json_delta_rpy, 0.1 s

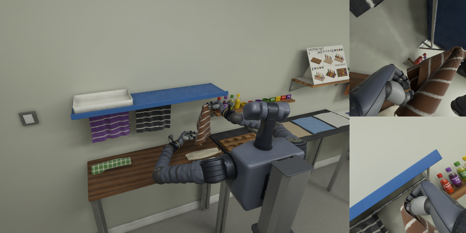R 597 1 1238, 61 78 -14, 78 -55 30, 0, tips 15 40 126, 16 53 126, 6 45 63, -10 43 56, -22 42 51. L 604 65 1014, -32 -94 8, -93 30 -19, 6, tips 15 -32 124, 15 -63 125, 6 -43 73, -10 -40 66, -21 -39 59. Base. Camera -568 616 1816, 84 -29 -45, -32 -95 -1

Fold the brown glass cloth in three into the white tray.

{"left": {"position": {"x": -2.8, "y": -4.7, "z": -0.1}, "thumb": {"thumb_x": 0.1, "thumb_y": 1.0, "thumb_z": 0.4}}}
